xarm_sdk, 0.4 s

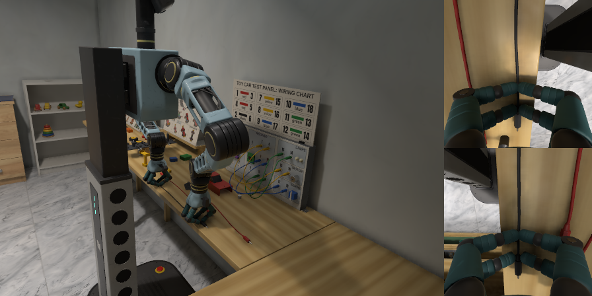R 130 -234 -7, 0 4 -100, 100 2 0, 0, tips 19 -6 110, 19 8 110, -19 11 109, -19 -11 109. L 133 114 -8, 0 -3 -100, -100 0 0, 0, tips 19 7 109, 19 -7 109, -19 -9 108, -19 9 108. Base. Camera -374 -1023 593, 57 76 -31, 80 -59 5
right.set_servo_cartesian([130.4, -234.5, -7.1, 179.9, -2.1, 91.2])
right.set_gripper_position(0)
right.move_thumb(18.6, -5.7, 110.2)
right.move_index(18.6, 7.7, 110.1)
right.move_middle(-18.6, 11.1, 108.7)
right.move_ring(-18.6, -11.4, 108.7)
left.set_servo_cartesian([133.4, 113.8, -7.9, 179.9, -1.6, -89.9])
left.set_gripper_position(0)
left.move_thumb(18.6, 6.6, 109.0)
left.move_index(18.6, -7.2, 109.0)
left.move_middle(-18.6, -9.0, 108.2)
left.move_ring(-18.6, 8.7, 108.2)
base.move(0.0, 0.0, 0.0)

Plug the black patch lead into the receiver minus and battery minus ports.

right.set_servo_cartesian([130.8, -234.8, 0.5, 180.7, -2.0, 91.2])
right.move_thumb(18.6, -3.0, 107.9)
right.move_index(18.6, 3.1, 106.8)
right.move_middle(-18.6, 7.0, 107.2)
right.move_ring(-18.6, -7.3, 107.2)
left.set_servo_cartesian([133.9, 112.0, 0.5, 179.9, -1.7, -89.9])
left.move_thumb(18.6, 5.1, 107.9)
left.move_index(18.6, -4.2, 106.8)
left.move_middle(-18.6, -5.9, 107.2)
left.move_ring(-18.6, 4.7, 106.5)
base.move(0.0, -0.1, 0.0)
